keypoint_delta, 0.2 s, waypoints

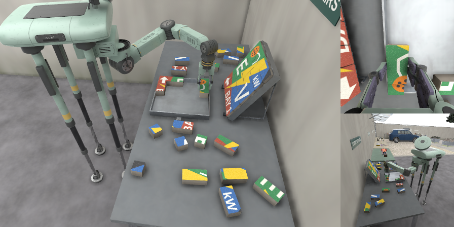R 187 790 1019, 0 100 0, -99 0 13, 51. Base. Camera 858, -1 71 71, 100 2 0

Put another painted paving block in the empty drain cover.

R503511504493499501508499499
